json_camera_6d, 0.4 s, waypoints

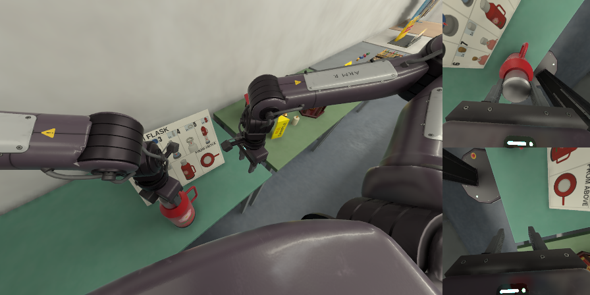R 93 58 545, 0 62 79, -47 -70 54, 51. L -159 150 450, -1 62 79, 89 36 -28, 54. Base. Head -18 52. Camera 679, 0 -61 -79
{"right": {"position": [0.093, 0.058, 0.545], "rotation": [-0.884, 0.366, -0.290, -0.467, -0.698, 0.542], "gripper": 0.051}, "left": {"position": [-0.159, 0.150, 0.450], "rotation": [0.457, -0.699, 0.550, 0.890, 0.363, -0.276], "gripper": 0.054}, "base": [0.000, 0.000, 0.000], "head": [-0.313, 0.908]}

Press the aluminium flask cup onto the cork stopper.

{"right": {"position": [0.094, 0.058, 0.545], "rotation": [-0.884, 0.366, -0.290, -0.467, -0.699, 0.542], "gripper": 0.052}, "left": {"position": [-0.159, 0.154, 0.455], "rotation": [0.456, -0.698, 0.551, 0.890, 0.363, -0.277], "gripper": 0.044}, "base": [0.000, 0.000, 0.000], "head": [-0.310, 0.908]}
